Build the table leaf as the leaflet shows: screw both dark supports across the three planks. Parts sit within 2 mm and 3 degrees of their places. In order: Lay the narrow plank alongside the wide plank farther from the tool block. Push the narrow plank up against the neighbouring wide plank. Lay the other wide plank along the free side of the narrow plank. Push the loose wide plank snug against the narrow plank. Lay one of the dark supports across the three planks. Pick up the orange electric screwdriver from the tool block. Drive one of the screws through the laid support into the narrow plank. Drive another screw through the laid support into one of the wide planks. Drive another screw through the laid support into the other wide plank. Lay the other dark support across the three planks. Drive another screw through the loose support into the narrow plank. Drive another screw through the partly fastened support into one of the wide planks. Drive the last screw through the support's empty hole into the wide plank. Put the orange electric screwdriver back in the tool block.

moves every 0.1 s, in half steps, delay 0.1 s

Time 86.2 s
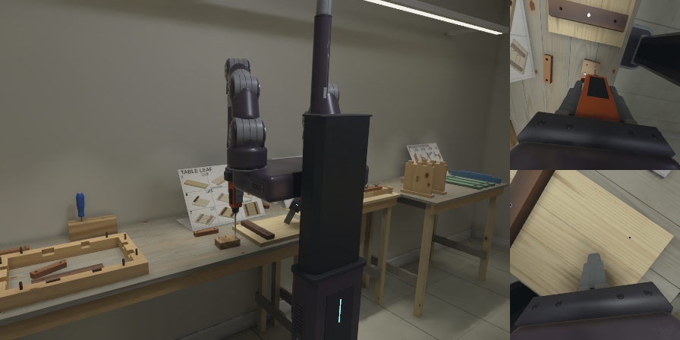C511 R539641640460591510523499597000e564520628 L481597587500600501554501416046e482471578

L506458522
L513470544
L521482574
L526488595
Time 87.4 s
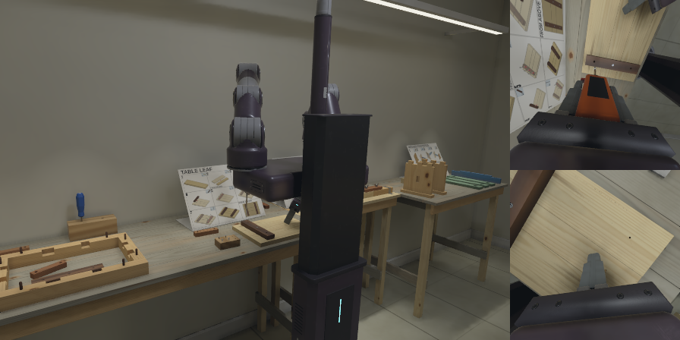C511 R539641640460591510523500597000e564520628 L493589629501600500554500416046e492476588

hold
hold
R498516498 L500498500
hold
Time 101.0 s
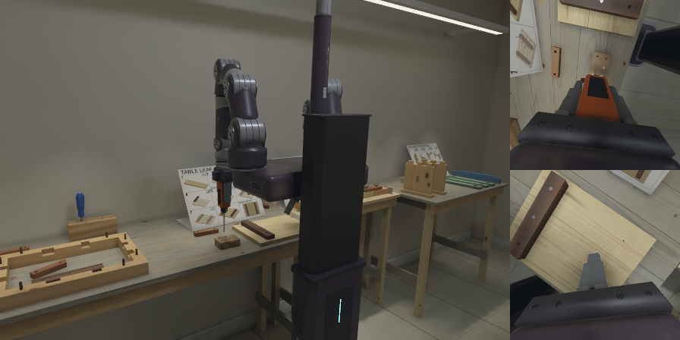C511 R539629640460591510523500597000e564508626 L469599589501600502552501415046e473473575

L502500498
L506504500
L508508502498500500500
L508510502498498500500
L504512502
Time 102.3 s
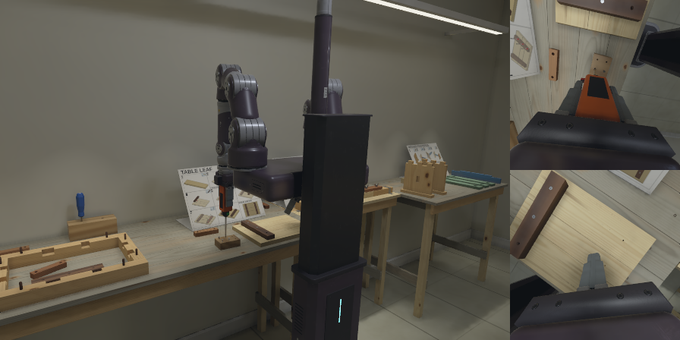C511 R539629640460591510523500597000e564508626 L471604590501600501553501415046e474478578

L500504496
L500494496
L500484498
L500466500
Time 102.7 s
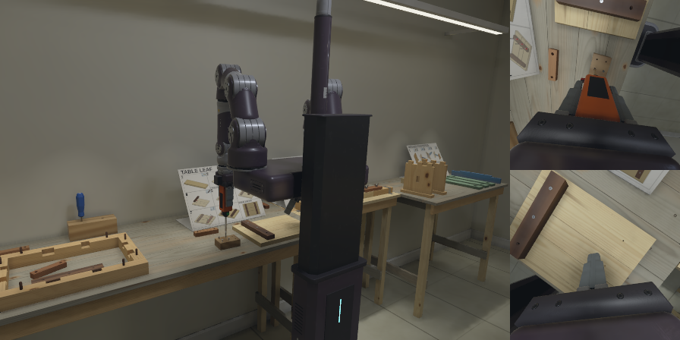C511 R539629640460591510523500597000e564508626 L471603590501600501553500415046e474477578

L502454496
L504448496
L506450498
L522458502
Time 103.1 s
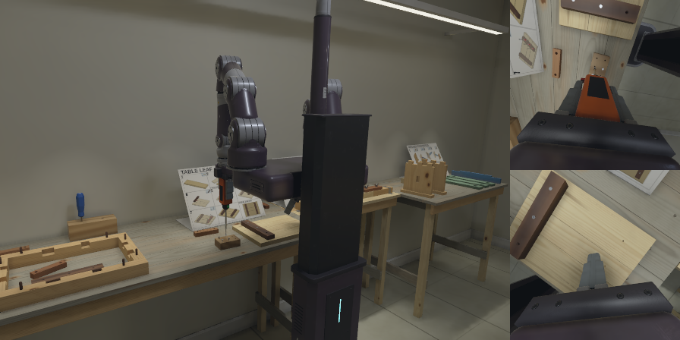C511 R539629640460591510523500597000e564507626 L471595590501600501553500415046e474469576

L544468507
L572478513
L594486518
L606488520
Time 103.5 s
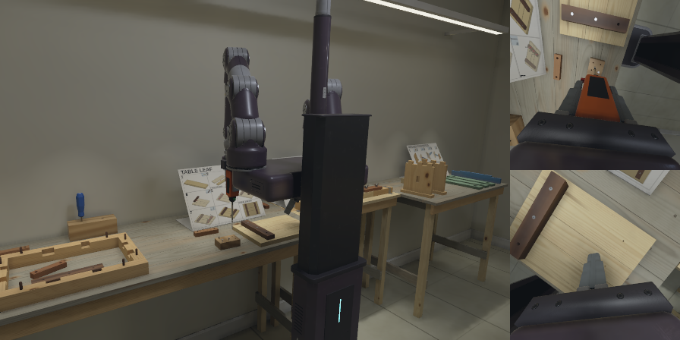C511 R539629640460591510523500597000e564507626 L480588592500600501553500415046e483463573

L610490520
L606494518
L594500518
L568512511
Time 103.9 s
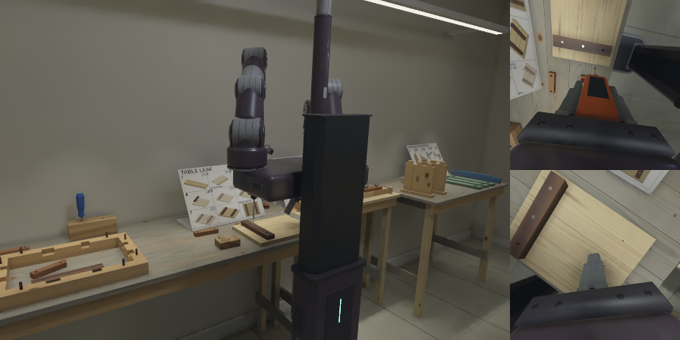C511 R539629640460591510523500597000e564507626 L503586597500600501553501415046e499463574

L542522507
L520522502
L504516500
hold
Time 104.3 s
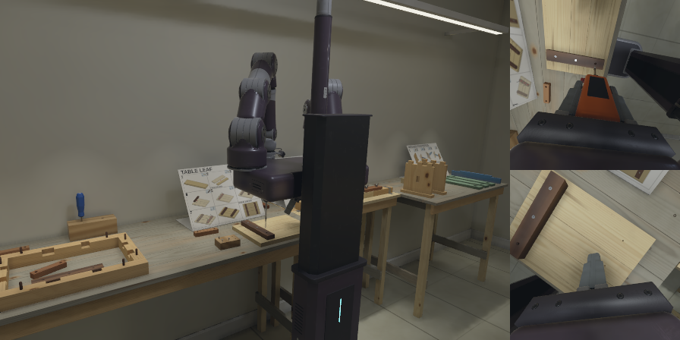C511 R539629640460591510523500597000e564507626 L513591599501600500553500415046e506467577

L500500496
hold
hold
hold
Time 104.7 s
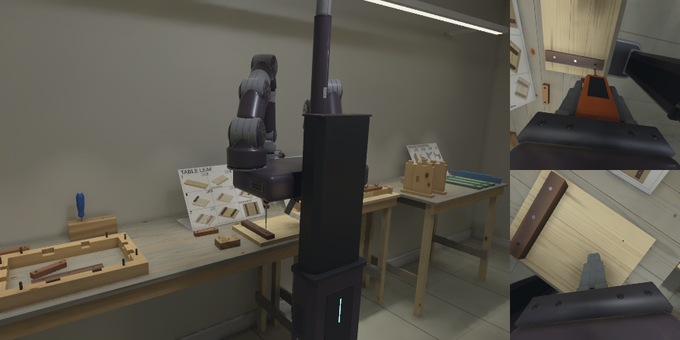C511 R539629640460591510523500597000e564507626 L513592599501600501553500415046e507468578

hold
L500500496
L502502496
L502504498
L502506500
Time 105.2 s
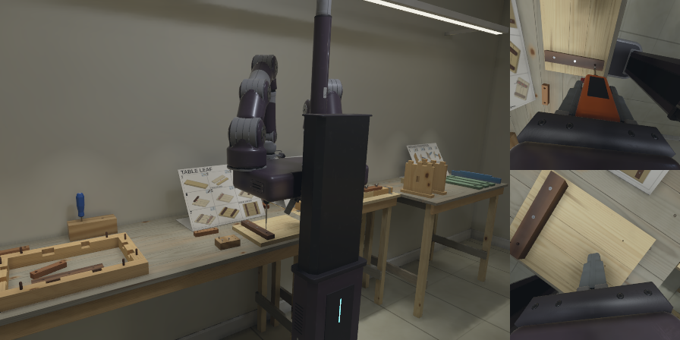C511 R539629640460591510523500597000e564508626 L513592599501600501553500415046e507469578

L502508498
L502506498502500500500
L500506496
L500506496
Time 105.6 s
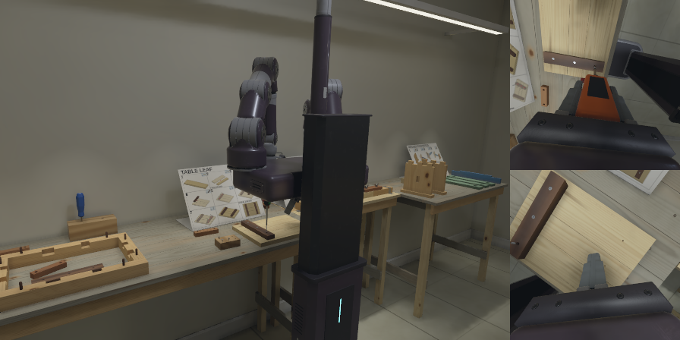C511 R539629640460591510523500597000e564508626 L514595599501600501553500415046e508471579

L500504496
L500504496
L498504496
L498504496
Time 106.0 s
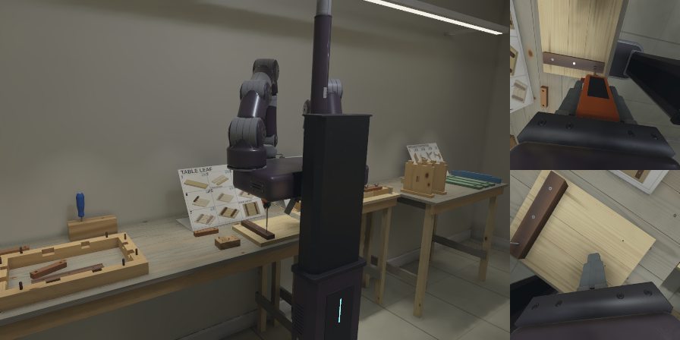C511 R539629640460591510523500597000e564508626 L514596599501600501553501415046e508472581

L500506498
L500506498
L498506496
L498504496
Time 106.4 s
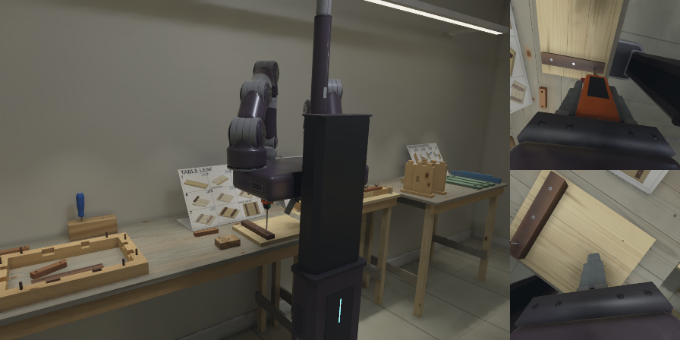C511 R539629640460591510523500597000e564508626 L514598599501600501553500415046e509474582

hold
hold
hold
hold
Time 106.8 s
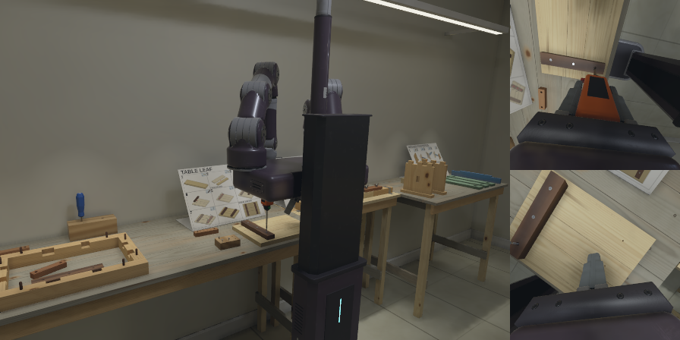C511 R539629640460591510523500597000e564507626 L514599599501600501553501415046e509475582

hold
hold
hold
L498500496
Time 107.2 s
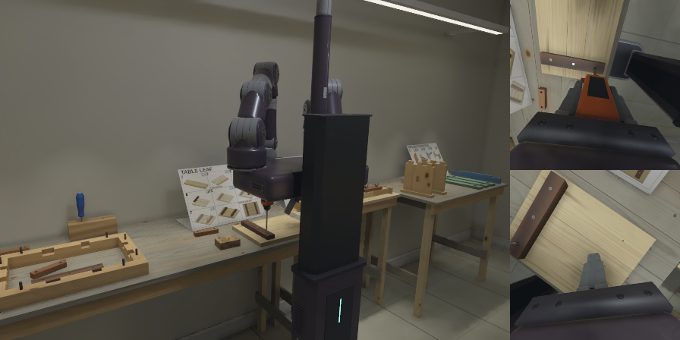C511 R539629640460591510523500597000e564508626 L514599599501600501553501415046e509475582

L498506496
L500508496
L500510496
L498512496
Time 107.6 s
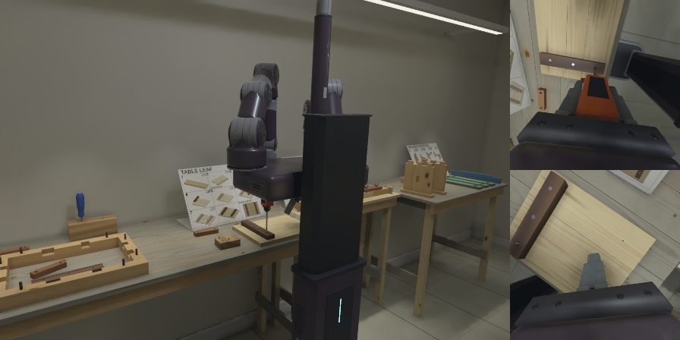C511 R539629640460591510523500597000e564508626 L514601599501600501553501415046e509476583

L498514496
hold
L498516496
L498516496
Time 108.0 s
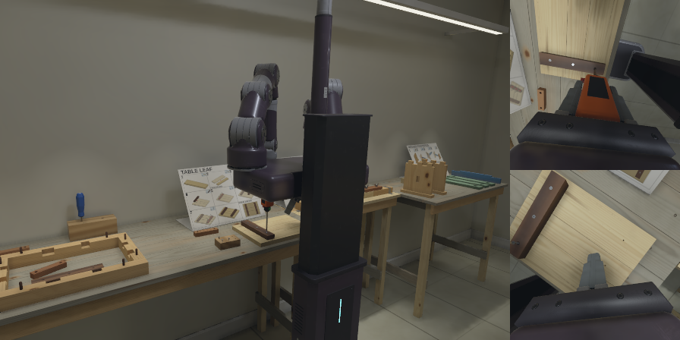C511 R540629640460591510523500597000e564508626 L514601599501600502554501416046e509476584

L498516496
hold
hold
L498516496
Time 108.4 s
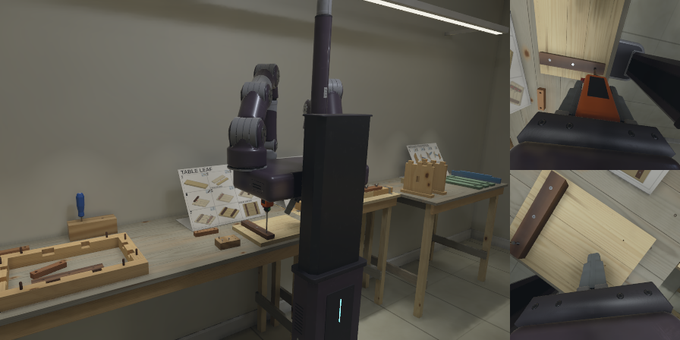C511 R540629640460591510523500597000e564508626 L514601599501600501554501416046e509476584

hold
hold
L498516496
hold
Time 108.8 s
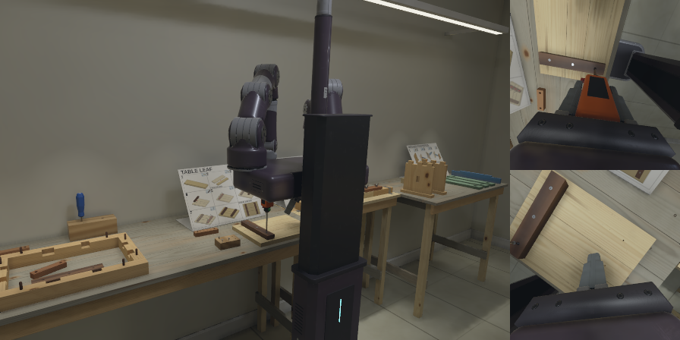C511 R540629640460591510523500597000e564508626 L514602599501600501554501416046e509476584

hold
L498516498
hold
L498516496
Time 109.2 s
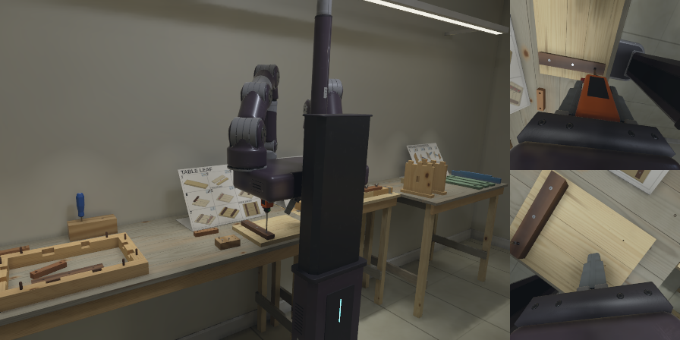C511 R540629640460591510523500597000e564508626 L514602599501600501554501416046e509477584

hold
hold
L498516496
hold
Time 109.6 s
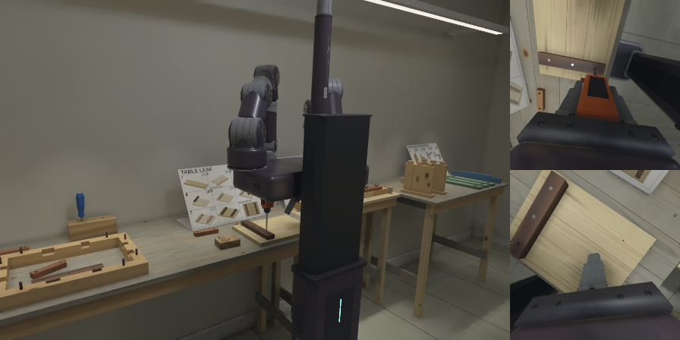C511 R540629640460591510523500597000e564508626 L514602599501600502554501416046e509477584

hold
L498516498
hold
hold
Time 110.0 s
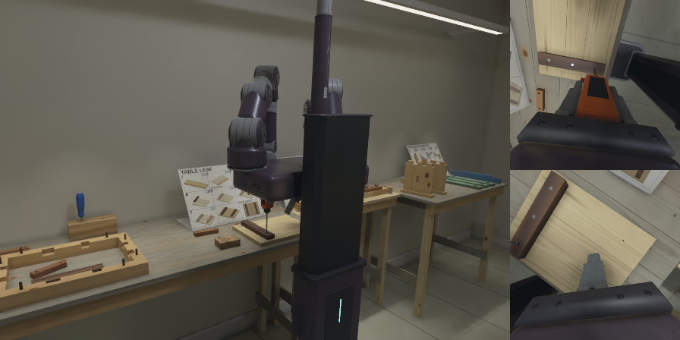C511 R540629640460591510523500597000e564508626 L514603599501600501554501416046e509478585

L498516496
hold
hold
L498516496
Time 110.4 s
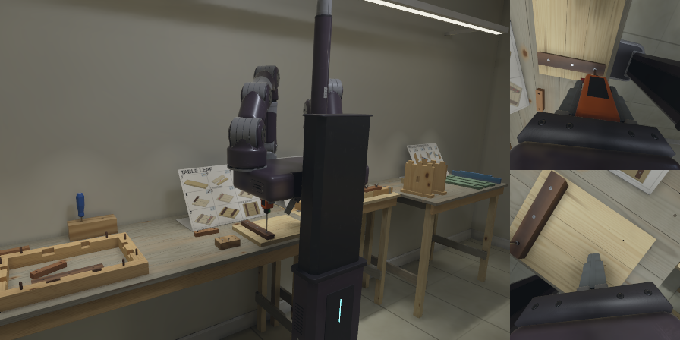C511 R540629640460591510523500597000e564508626 L514603599501600502554501416046e509478585

hold
hold
L498516498
hold
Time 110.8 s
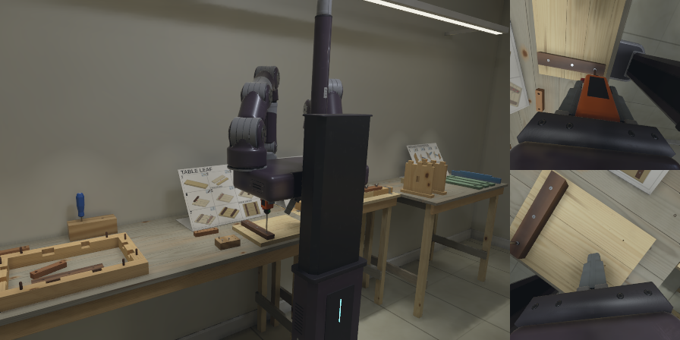C511 R540629640460591510523500597000e564508626 L514603599501600502554501416046e509478585

hold
L498516496500502500500
hold
hold
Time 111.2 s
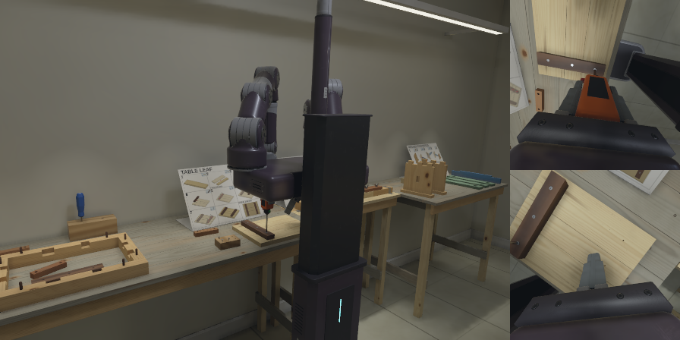C511 R540629640460591510523500597000e564508626 L514604599501600502554501416046e509478585

L498516498
hold
L498516496
hold
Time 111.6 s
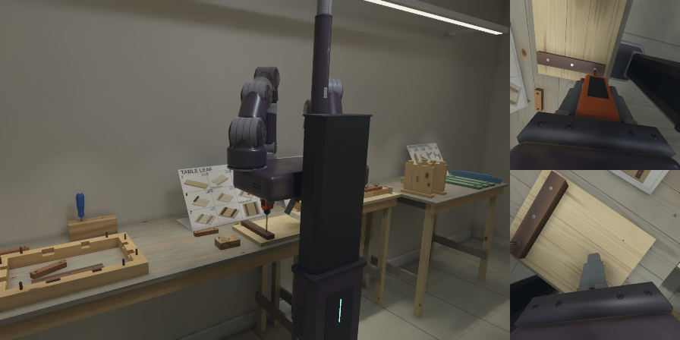C511 R540629640460591510523500597000e564508626 L514604599501600501555501417046e509479585

hold
hold
R498500500500500500540 L498506498
R498500498500500500540 L498494496
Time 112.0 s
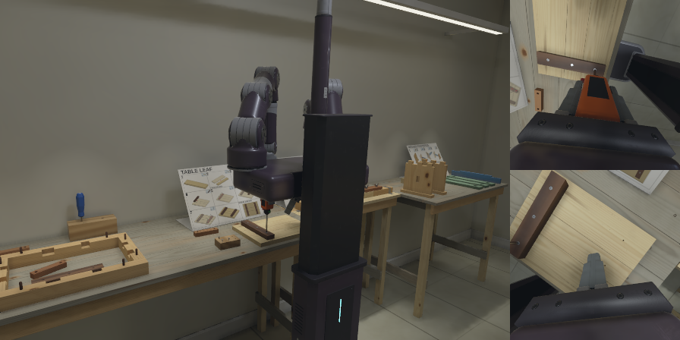C511 R540629640460591510523500597000e564508626 L514604599501600502555501417046e509479585

R498498498500500500540 L496478498
R498496496502500500522 L492464502
R490498492502498500500 L478454512
R478498486500496500500 L462450521
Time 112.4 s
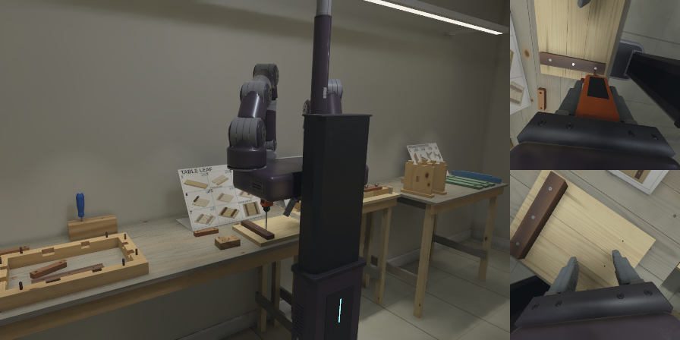C511 R539629640460591510523499597062e564507625 L513600600501600501553501415046e508475583

R458498477500494500500 L441456539
R441498469500492500500 L425464551
R423496460500488502500e438500479 L413468558
R409496452500486502500e426500479 L411470560e468496503
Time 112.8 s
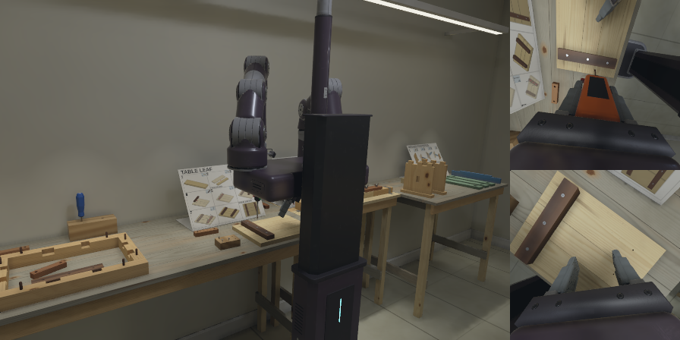C511 R531628636459591508518499598062e557507622 L502591608502600501553500415046e498469580

R403496450500486502500e423500470 L411470562
R401496446500484502500 L411472558
R399494446500484504500 L419472554
R401496448500484504500 L431478547
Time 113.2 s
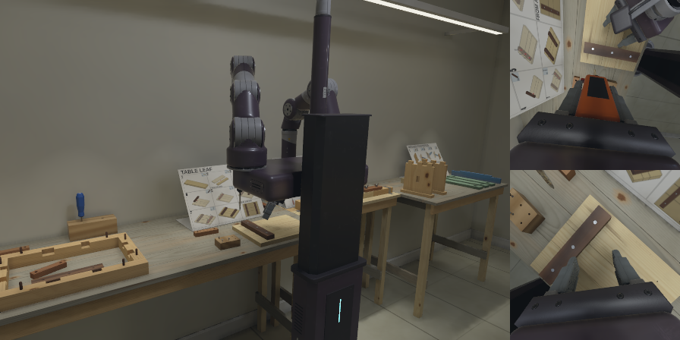C511 R510628625458591504508499600062e540507615 L482585621502600501553500415046e485470581

R399496448500484504500 L451482533
R399494448500484504500 L470488521
R401494448500484504500 L488492510
R399494448500484504500 L498496502
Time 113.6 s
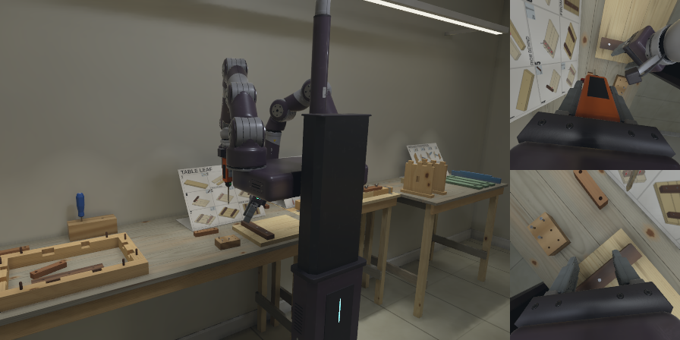C511 R488627614457590499496499600062e527508605 L471581629501600501553500415046e480472583

R399494448498484502500
R401496448498484502500
R399496450500486504500
R399494450500486504500
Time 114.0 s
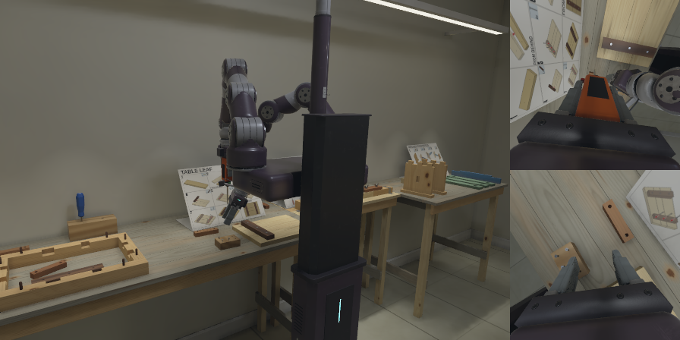C511 R466627603456590493484500599062e514510597 L470581629501600501553501415046e479472583

R401494450500484502500
R405494452500484502500
R417496458500488504500
R433496467500490504500 L502496498
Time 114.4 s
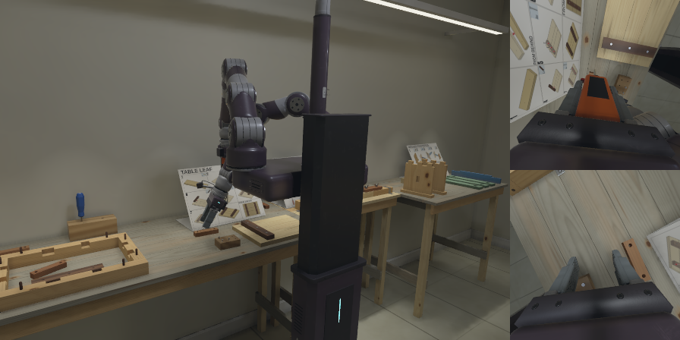C511 R444626592456589489473499596062e501513591 L470581629501600501553501415046e479472583

R454494477500492502500
R470496485500496502500
R486498494
hold
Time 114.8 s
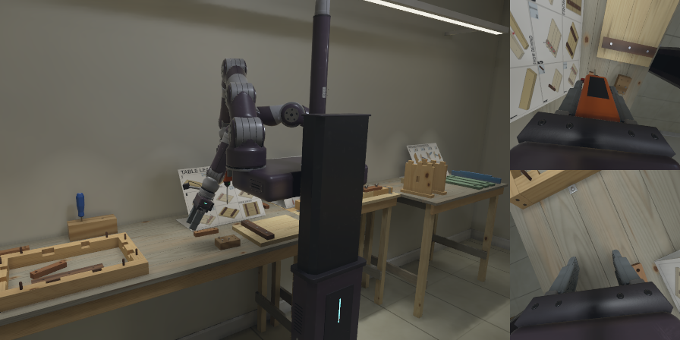C511 R433626586456589486468499595062e495515587 L470581629501600501553501415046e479472583

hold
hold
hold
hold
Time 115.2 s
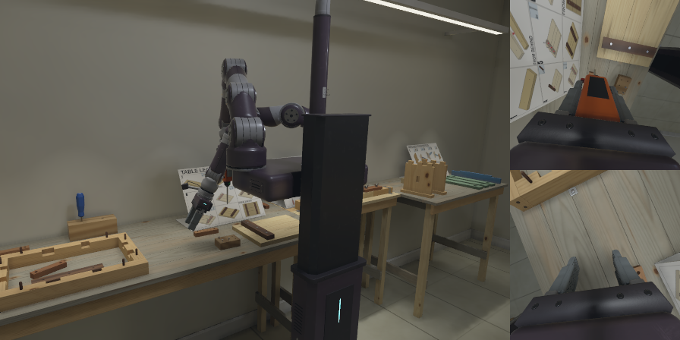C511 R433626586456588486468499595062e495516587 L470581629501600501553501415046e479472583

R504496500 L506496500
hold
R504498500
hold
hold
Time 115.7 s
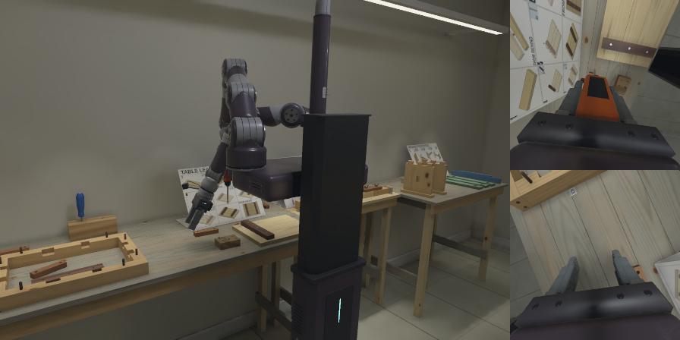C511 R433625586456588486468499595062e495516587 L471581629501600501553501415046e480472583

hold
B501506503
B504515507
B506526512
R494502496 B508536518
B510545522
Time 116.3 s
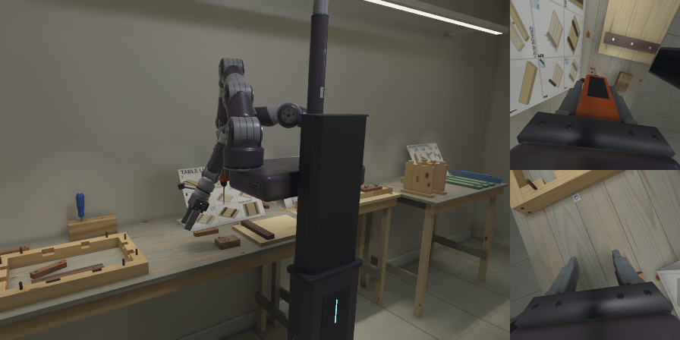C511 R427625583455588485466499594062e488516585 L464581626500600501555501417046e473472580

B512553525
B513559528
B514562530
B514564531
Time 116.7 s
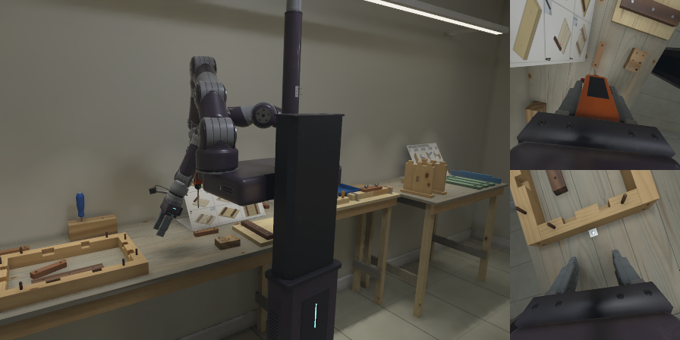C511 R401625566457588482459499591062e463516572 L435581612501600501561500421046e448472567

B514565532
B514563531
B513559528
B512553525
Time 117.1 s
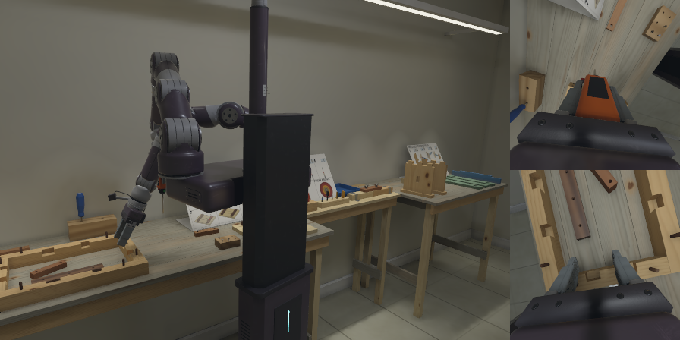C511 R372625542459589478451499587062e434516555 L401581591501600502568500427046e419472548

B510545522
B508537518
B506526513
B504516508
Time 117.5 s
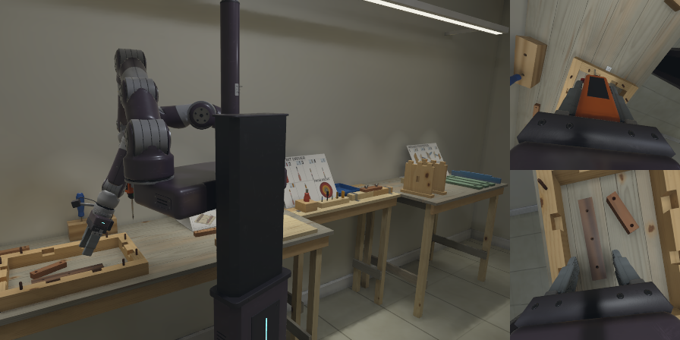C511 R353626523461589475445499583062e413515541 L378581574501600502573500432046e400472533

hold
hold
hold
hold
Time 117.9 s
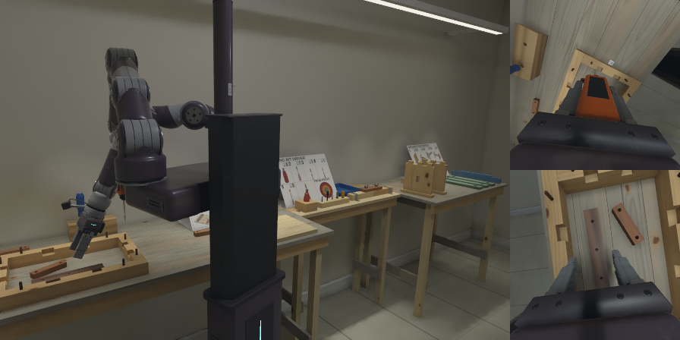C511 R349625520461589475444499583062e409515538 L374581571501600502574501433046e396472529

hold
hold
hold
hold
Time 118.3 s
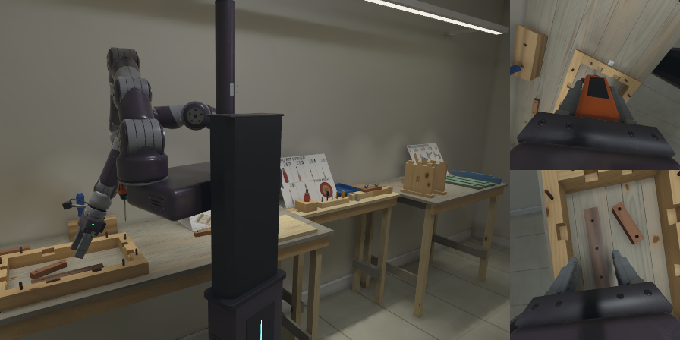C511 R350625520461589475444499583062e409516538 L374581571501600502574501433046e396472529

hold
R502504498
R496512496
R492524494
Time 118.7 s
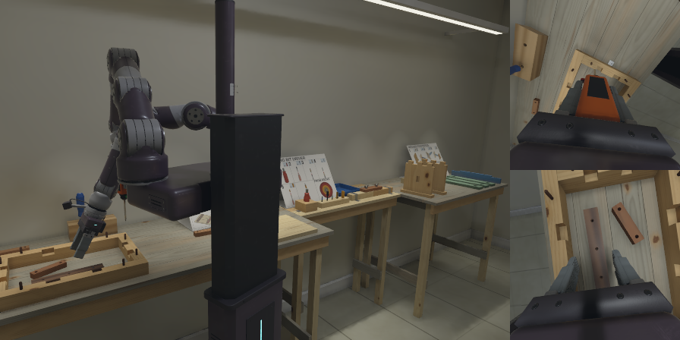C511 R350626520461588475444499583062e409516538 L375581571501600502574501433046e396472529

R488530494
R486534494498500502500
R486532494
R488526494
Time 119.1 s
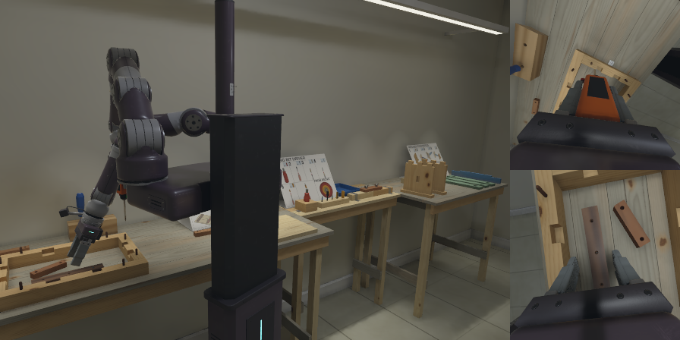C511 R347633518461588474444499583062e408524537 L374581571501600502574501433046e396472529

R492516496
R496506498
R500500500500502500500
R502496500
